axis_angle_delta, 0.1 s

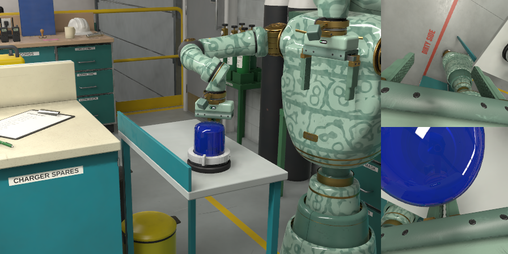R 457 -125 939, 1 -1 -100, 62 -78 1, 6. L 499 310 1182, 0 0 -100, 0 -100 0, 110. Base. Camera 1392 985 1435, -58 -76 -30, -80 61 0

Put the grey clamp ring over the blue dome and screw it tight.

right position: -1.3 3.3 -0.2; rotation: 0.01 0.01 -1.00 28.9; gripper: 0.0
left position: 0.0 0.0 0.0
base: 0.0 0.0 0.0
